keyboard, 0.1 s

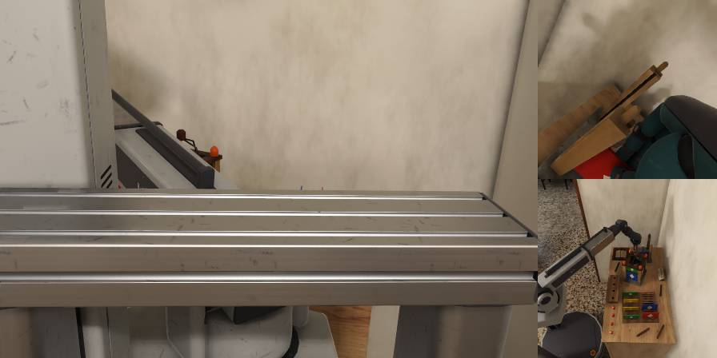R -409 409 1214, 4 100 -2, 1 2 100, 0, tips 16 40 121, 21 54 120, 6 53 123, -8 30 72, -17 30 64. Base. Camera 1492, 1 33 95, 100 -3 0

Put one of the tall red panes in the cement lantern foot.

> f8 s1 q1
